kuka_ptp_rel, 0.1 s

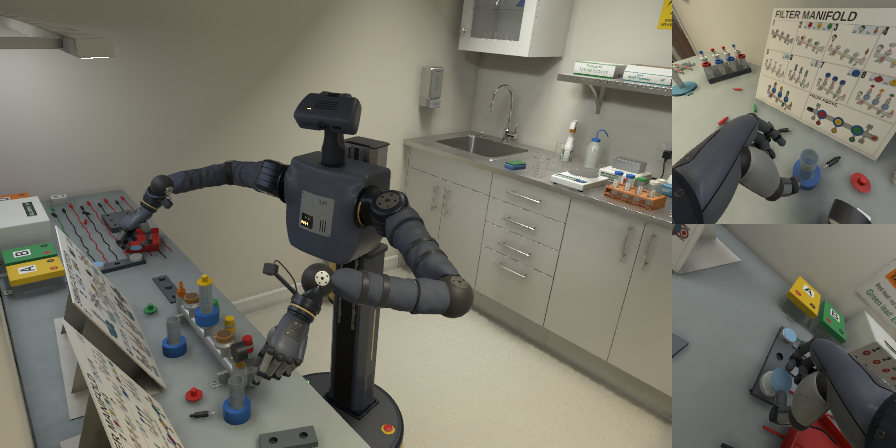R joints 121 114 -119 118 -117 60 -153, 392 -532 49, 2 0 -100, 96 -28 2, 18, tips 16 24 106, 17 70 108, 6 43 68, -10 41 61, -22 40 55. L joints 61 60 -56 109 43 -69 98, 621 279 114, 35 -42 -84, -77 -64 0, 32, tips 15 -15 124, 15 -79 126, 7 -43 74, -10 -40 66, -21 -39 59. Torso joints 637. Base. Camera 1217 929 793, -73 -57 -38, -63 78 4

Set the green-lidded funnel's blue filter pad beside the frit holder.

R: PTP_REL {A1 -0.47, A2 -0.10, A3 -0.85, A4 -0.37, A5 -0.56, A6 -1.30, A7 0.29}
R: GRIP(2.8)
L: PTP_REL {A1 -0.02, A2 0.08, A3 0.02, A4 0.08, A5 0.02, A6 0.01, A7 0.03}
